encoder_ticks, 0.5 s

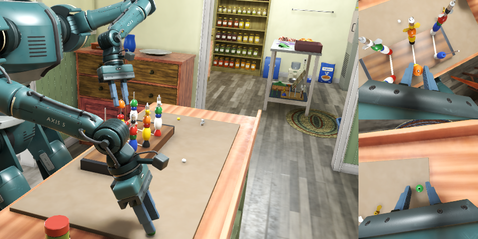R joints 77 44 -92 52 90 -50 -2, 657 -392 46, 42 8 -90, 18 -98 0, 38. L joints 114 23 -114 124 76 -55 69, 389 4 172, 33 -26 -91, -61 -79 0, 25. Torso joints 403. Base. Camera 877 -997 508, -26 91 -33, 95 29 6
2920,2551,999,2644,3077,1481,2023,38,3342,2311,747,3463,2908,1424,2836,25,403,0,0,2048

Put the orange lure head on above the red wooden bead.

2897,2537,1003,2619,3080,1501,2010,38,3316,2298,719,3461,2855,1439,2867,43,404,0,0,2048
